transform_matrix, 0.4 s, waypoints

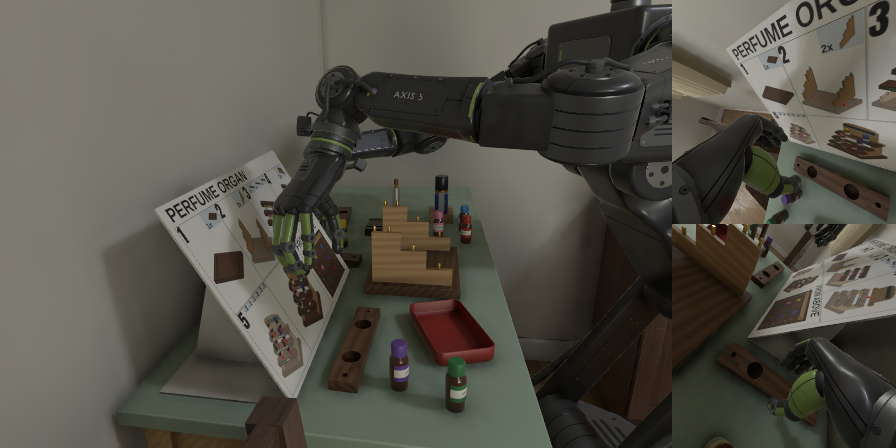R 601 -113 819, 0 -1 -100, 30 95 0, 53, tips 15 14 124, 21 81 125, 4 82 125, -13 81 122, -28 83 109. L 601 260 947, -22 5 -97, -84 -53 16, 56, tips 15 -12 125, 21 -82 125, 4 -83 125, -12 -83 122, -27 -81 111. Base. Camera 594 846 1185, -4 -95 -31, -100 5 -4
right matrix: -0.955 0.297 0.001 0.601 0.297 0.955 -0.005 -0.113 -0.003 -0.005 -1.000 0.819; gripper: 0.053; thumb: 0.015 0.014 0.124; index: 0.021 0.081 0.125; middle: 0.004 0.082 0.125; ring: -0.013 0.081 0.122; little: -0.028 0.083 0.109
left matrix: 0.504 -0.836 -0.218 0.601 -0.849 -0.526 0.053 0.260 -0.159 0.158 -0.974 0.947; gripper: 0.056; thumb: 0.015 -0.012 0.125; index: 0.021 -0.082 0.125; middle: 0.004 -0.083 0.125; ring: -0.012 -0.083 0.122; little: -0.027 -0.081 0.111
base: 0.000 0.000 0.000

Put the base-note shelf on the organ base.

right matrix: -0.953 0.303 -0.002 0.603 0.303 0.953 -0.004 -0.114 0.001 -0.004 -1.000 0.794; gripper: 0.051; index: 0.021 0.080 0.125; middle: 0.004 0.079 0.125; ring: -0.013 0.080 0.122; little: -0.028 0.082 0.109
left matrix: 0.504 -0.836 -0.219 0.601 -0.849 -0.526 0.053 0.260 -0.160 0.159 -0.974 0.947; index: 0.021 -0.083 0.125; middle: 0.004 -0.082 0.125; little: -0.028 -0.085 0.110
